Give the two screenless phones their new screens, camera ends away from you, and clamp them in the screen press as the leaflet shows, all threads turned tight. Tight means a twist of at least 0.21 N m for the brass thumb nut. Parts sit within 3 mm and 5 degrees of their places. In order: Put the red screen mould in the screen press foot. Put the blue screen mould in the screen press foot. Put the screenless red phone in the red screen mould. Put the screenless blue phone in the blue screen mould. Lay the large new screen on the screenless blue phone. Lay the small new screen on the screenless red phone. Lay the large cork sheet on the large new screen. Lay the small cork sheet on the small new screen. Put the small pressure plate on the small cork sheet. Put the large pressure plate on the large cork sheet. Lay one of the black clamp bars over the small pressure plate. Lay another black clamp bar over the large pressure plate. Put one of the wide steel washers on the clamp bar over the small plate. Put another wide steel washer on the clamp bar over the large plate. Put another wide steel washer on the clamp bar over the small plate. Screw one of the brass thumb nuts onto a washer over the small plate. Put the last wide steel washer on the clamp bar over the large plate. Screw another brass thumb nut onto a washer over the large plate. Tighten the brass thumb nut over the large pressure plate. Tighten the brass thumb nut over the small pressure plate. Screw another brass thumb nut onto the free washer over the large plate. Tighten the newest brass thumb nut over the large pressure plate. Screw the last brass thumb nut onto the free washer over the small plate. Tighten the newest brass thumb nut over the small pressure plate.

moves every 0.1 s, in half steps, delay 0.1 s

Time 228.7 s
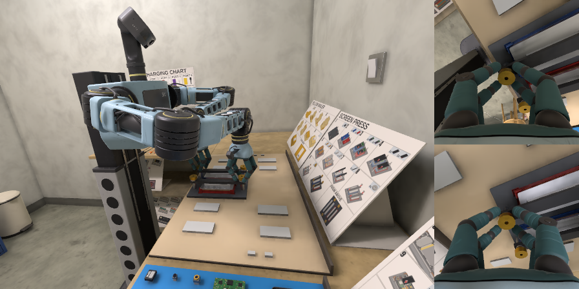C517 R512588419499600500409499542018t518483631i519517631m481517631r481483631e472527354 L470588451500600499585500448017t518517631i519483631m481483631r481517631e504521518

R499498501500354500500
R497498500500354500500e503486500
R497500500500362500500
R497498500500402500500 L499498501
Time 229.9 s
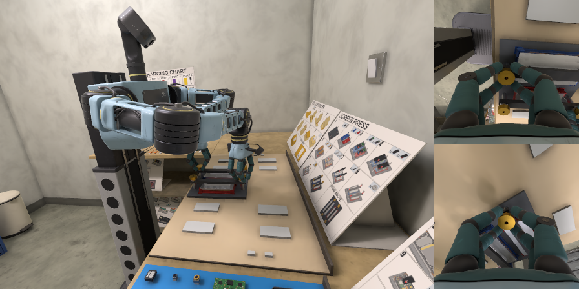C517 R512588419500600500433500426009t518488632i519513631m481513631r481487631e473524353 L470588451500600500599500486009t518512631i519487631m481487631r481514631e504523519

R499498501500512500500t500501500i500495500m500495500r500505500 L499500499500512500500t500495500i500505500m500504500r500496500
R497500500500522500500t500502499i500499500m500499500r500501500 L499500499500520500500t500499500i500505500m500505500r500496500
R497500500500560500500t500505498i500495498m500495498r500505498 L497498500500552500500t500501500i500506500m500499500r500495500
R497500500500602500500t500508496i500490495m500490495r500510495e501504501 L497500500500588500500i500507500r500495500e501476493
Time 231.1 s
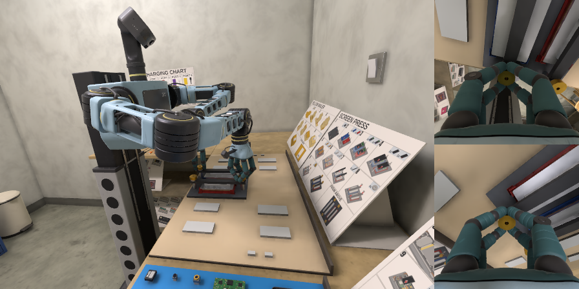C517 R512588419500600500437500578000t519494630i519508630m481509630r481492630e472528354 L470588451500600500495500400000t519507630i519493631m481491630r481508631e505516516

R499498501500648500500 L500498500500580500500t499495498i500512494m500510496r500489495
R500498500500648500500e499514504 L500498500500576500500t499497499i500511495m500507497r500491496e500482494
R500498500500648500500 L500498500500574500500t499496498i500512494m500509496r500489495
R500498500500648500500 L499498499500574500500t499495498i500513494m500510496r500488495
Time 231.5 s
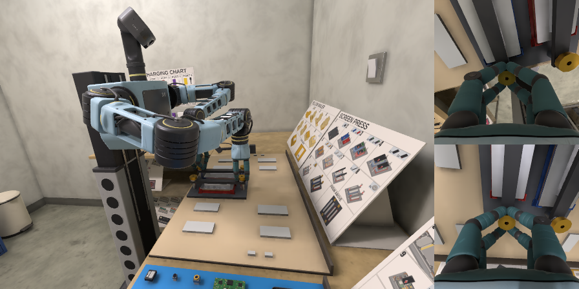C517 R512588419499600500531500595000t519494630i519508630m481509630r481492630e471532354 L470588451500600500444500417000t519507630i519492632m481492630r481509631e505513515

R500498500500648500500 L499498499500574500500t500494497i500515493m500511495r500486494
R499498499500648500500e496514501 L497498500500574500500
R499498499500648500500 L497498500500574500500
R499498499500648500500 L499498499500574500500t499495498
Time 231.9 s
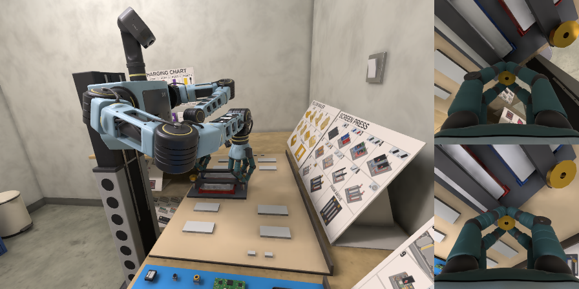C517 R512588419499600500593501537000t519493630i519508630m481508630r481492630e471535354 L470588451500600500414500449000t520505629i519492632m481496629r481507631e505511515

R499498499500648500500 L499496499500576500500
R499498499499650499500 L499496499500576500500
R499498499499650499500e494520506 L499496499500576500500
R497498500499644499500 L499496499500572500500
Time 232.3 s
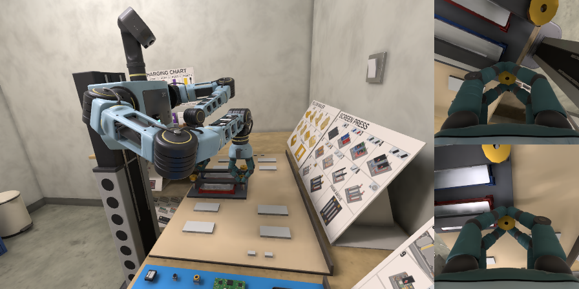C517 R512588419499600500592501461000t519494630i519507630m481508630r481492630e470538355 L470588451500600500401500485000t520503629i519493631m481497628r481507631e505510514

R499498499501616499500 L496496499500558500500
R497498500500584500500 L496496499500542500500
R497498500500490500500 L497500500500494500500
hold
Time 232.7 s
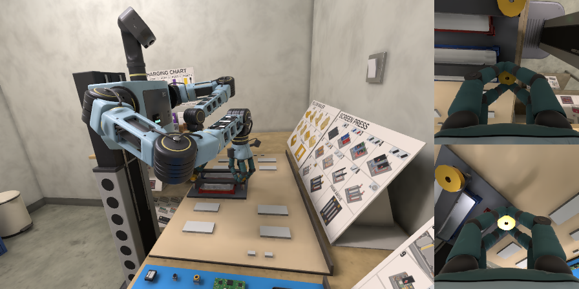C517 R512588419500600500552500415000t519494630i519508630m481508630r481492630e469541356 L470588451500600500401500515000t520502628i519493631m481498628r481508631e505509514

hold
hold
hold
Rt499504498i500492497m500493497r500508497
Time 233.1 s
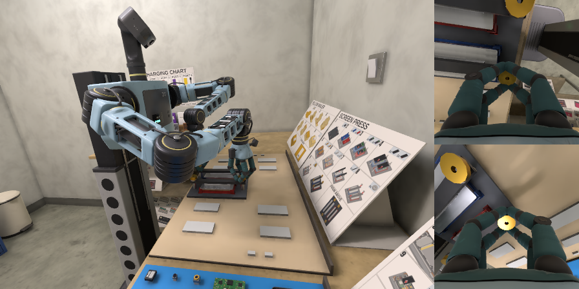C517 R512588419500600500565500424000t519494630i519508630m481508630r481492630e469541356 L470588451500600500400500507000t520503628i519494631m481498628r481507631e505509514

Rt499503499i500494498m500495498r500506498 L499498499500502500500
R499498499500526500500 L499498499500512500500
R499500499499564499500i500494497 L497498500500524500500
R499500499499598499500 L497498500501536499500
R499500499499612499500e496516507 L497498500501540499500
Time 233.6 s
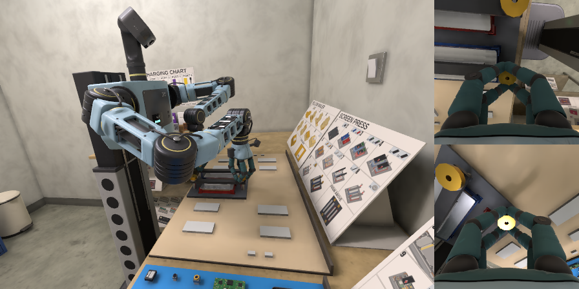C517 R512588419500600500548500412000t519493630i519508630m481509630r481491630e469541356 L470588451500600500401500515000t520502628i519493631m481498628r481508631e505509514

R499500499500616500500t499505498i500493497m500492497r500508497 L497498500500538500500
R499500499500616500500t499506497i500491496m500491496r500510496 L497498500500532500500
R499500499500590500500m500490495r500510495 L497500500500522500500t498499499i500516492m500505498r500485493
R499500499499552499500
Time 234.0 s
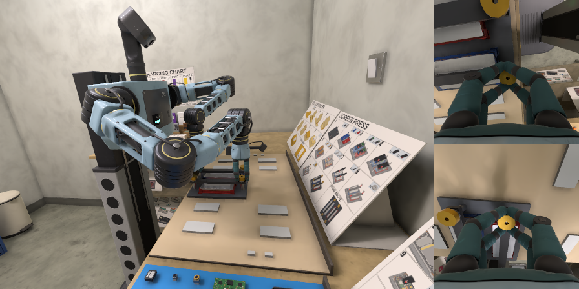C517 R512588419500600500476500403000t519493630i519507630m481508630r481492630e467546358 L470588451500600500407500536000t521501628i519492632m481498628r481509631e505508514

Rt499507497i500490495r500511495
hold
hold
R499498499500496500500i500490496 L496500501500516500500
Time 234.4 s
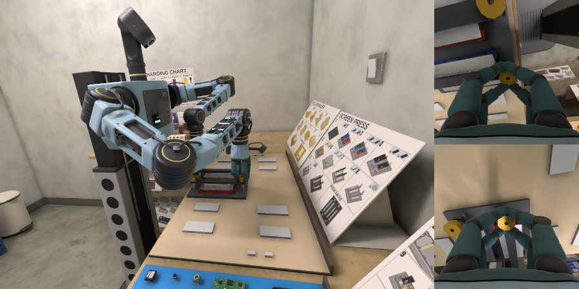C517 R512588419500600499467500405000t519493630i519507629m481508630r481492630e467546358 L470588451500600500407500538000t521501628i519491632m481498628r481509631e505508513

R499496499500490500500t499504498i500493497m500493497r500508497 L496500501500528500500t498497499i500519491m500508496r500482492
R499496499500474500500t499498500i500501499m500500499r500501499 L496500501500538500500t498496499i500520490r500482491
R497496500500452500500t499492501i500508501m500507501r500494501 L496498501500540500500
R497496500500416500500t500491501i500509501m500508501r500493501e507478490 L496498501500536500500m500507497
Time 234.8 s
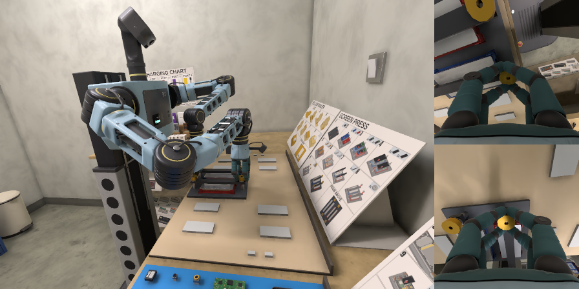C517 R512588418500600500475500403000t519492630i519508630m481509630r481490630e467546358 L470588451500600500414500551000t521500627i519491632m481500627r481507631e505508513

R497496500500384500500t500491501i500509502m500509502r500493501 L496498501500530500500i500521490r500483492
R499496501501362499500t500494500i500505501r500495500 L496500501500520500500r500482491
R499498501501360499500t500498500i500502500m500502500r500498500
R499498501500386500500t500501500
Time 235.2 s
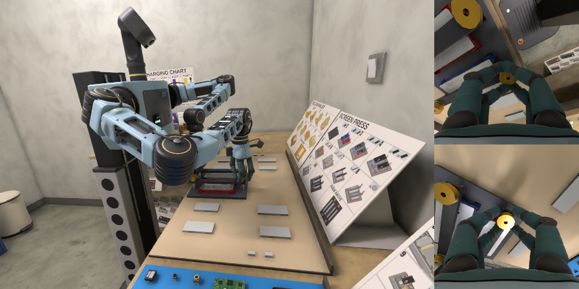C517 R512588418500600500541500409019t519482631i519517631m481517631r481483631e468542356 L470588451500600501423500564000t521499627i519490633m481501627r481509632e505507513

R497498500500416500500m500499500r500501500
R497498500500440500500e504486496
R497498500500448500500
R499498501500452500500
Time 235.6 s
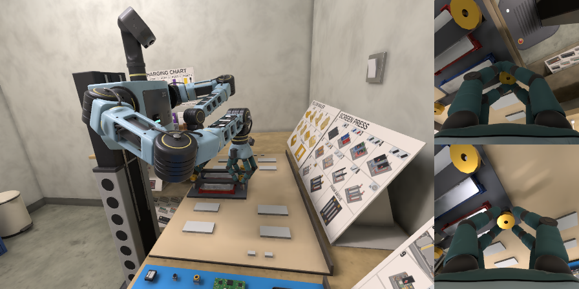C517 R512588418501600500581500441018t519483631i519517631m481517631r481483631e469540355 L470588451500600501424500564000t522499627i519490633m481502627r481509632e505507513

R497500500500452500500
R499498501500452500500
R499498501500452500500
R499498501500452500500
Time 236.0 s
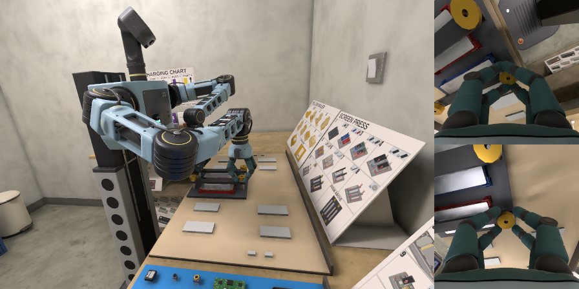C517 R512588418500600500594500467018t519483631i519517631m481517631r481484631e469538355 L470588451500600501424500564000t522499627i519490633m481502627r481509632e505507513

R497500500500452500500
R497500500500452500500
R496498501500446500500
R497498503500420500500e504482496
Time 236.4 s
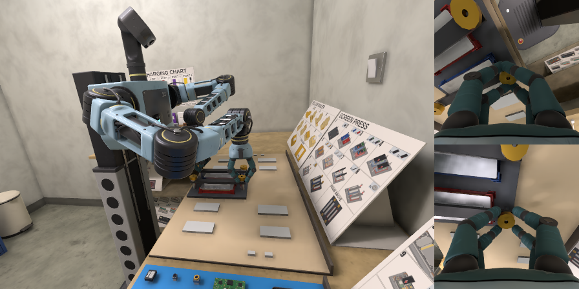C517 R512588418500600500600500499018t519483631i519517631m481517631r481484631e470537354 L470588451500600501424500564000t522499627i519490633m481502627r481509632e505507513

R499498501500388500500
R499498501500364500500
R499498501500356500500
R497498500500354500500
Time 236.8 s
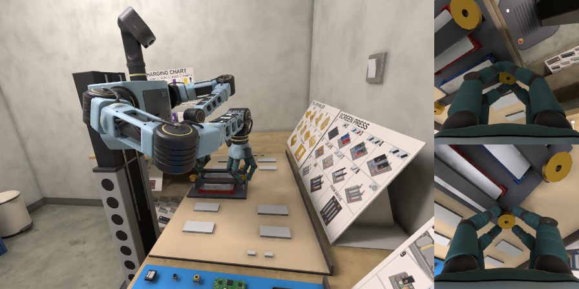C517 R512588418500600500582500557018t519483631i519517631m481517631r481484631e471534354 L470588451500600501424500564000t522499627i519490633m481502627r481509632e505507513

R499498501500354500500
R497498500500352500500e507482501
R499500501500352500500
R499498501500352500500
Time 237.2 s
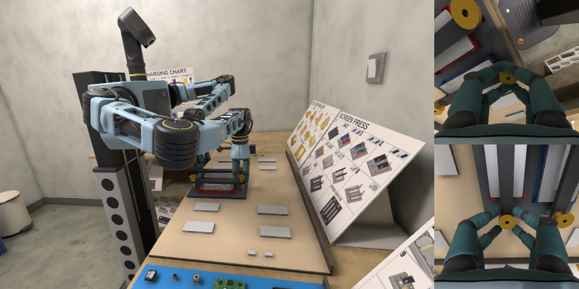C517 R512588418500600500498500600018t519483631i519517631m481517631r481484631e471531354 L470588451500600501424500564000t522499627i519490633m481502627r481509632e505507513

R499498501500352500500
R497498500500352500500e504480499
R497498500500354500500
R497498500500354500500
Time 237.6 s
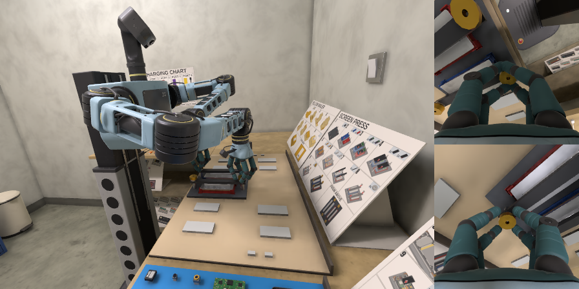C517 R512588418499600500429500570018t519483631i519517631m481517631r481484631e472529354 L470588451500600501424500564000t522499627i519490633m481501627r481509632e505507513

R499498501500354500500
R499500501500352500500
R499500501500352500500
R496498501500352500500e504484501
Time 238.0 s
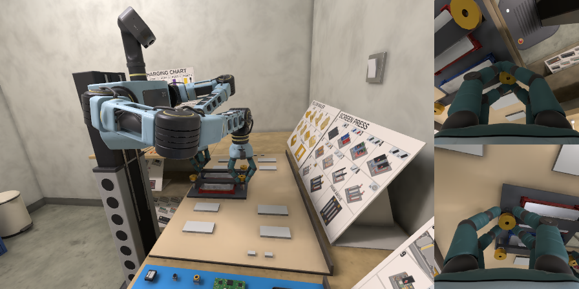C517 R512588418499600499400499490018t519483631i519517631m481517631r481484631e473527354 L470588451500600501424500564000t522499627i519490633m481501627r481509632e505507513

R496498501501362499500
R496498501501402499500
hold
R499498501500484500500
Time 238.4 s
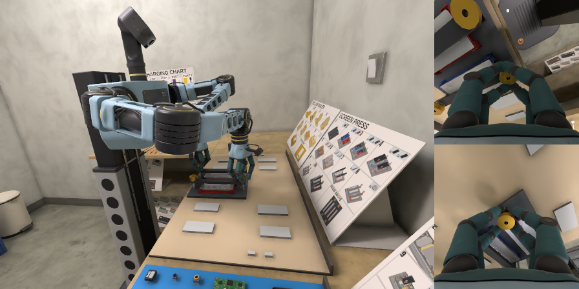C517 R512588418500600500434500425018t519483631i519517631m481517631r481484631e473524353 L470588451500600501424500564000t522499627i519490633m481501627r481509632e505507513

hold
hold
R499498501499502499500t500505500i500496500m500494500r500505500 L496500501500498500500t498498499i500522489
R497498500499506499500 L496500501500494500500t498502500i500515492m500500499r500487493
R497498500499508499500t500505500i500496500m500494500r500505500 L496500501499484501500t498511503i500502497m500490503r500499498
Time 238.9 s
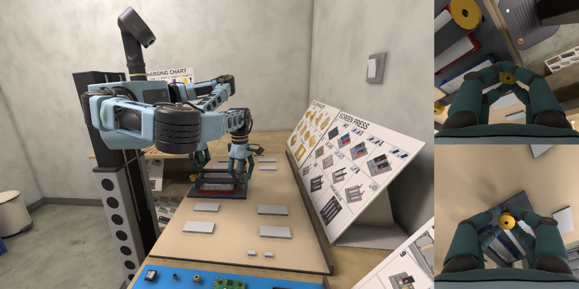C517 R512588419500600499434499425014t519486631i519516631m481515631r481485631e473524354 L470588451500600501423500564000t522499627i519490633m481501627r481509632e505507513

R497500500501510499500t500505500i500496500m500494500r500505500 L496500501499474501500t498518504i500493498m500482504r500508499
R499500501501512499500t500505500i500496500m500494499r500501500 L496498501500464500500t498519505i500493499m500480505r500510500
R499500501500522500500t500505500i500496501m500493500 L496498501500460500500t498518503i500493499m500480503r500510500
R499500499500560500500t500506499i500496500m500494499 L497498500500460500500t498510501i500496500m500487502
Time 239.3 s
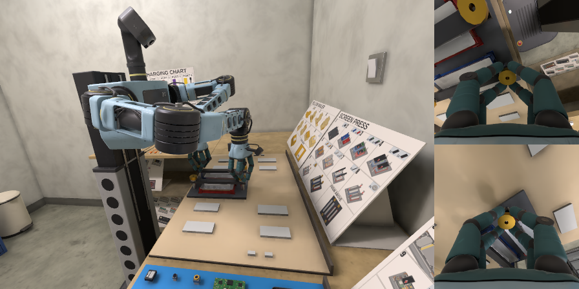C517 R512588419501600500431500428006t519490631i519512631m481510632r481489632e473524353 L470588451500600500415499553011t520513630i519486631m481490630r481513631e505508513

R499500499500604500500t500504498i500495498m500493497r500507498 L500498500500462500500t499501500m500497500r500502500
R500500500500634500500t500507496i500490495m500487493r500513495e500508503 L500498500499474499500m500502500
R500500500500646500500t499510494i500486492m500482490r500518492 Lt500496500r500499500
R500498500500650500500m500483491 Lm500503500
